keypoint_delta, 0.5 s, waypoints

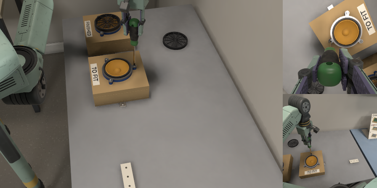R -22 617 793, 0 100 0, -94 0 33, 31. Base. Camera 873, 0 77 64, 100 0 0

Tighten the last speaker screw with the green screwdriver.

R498502500462500480538500520 B500500500
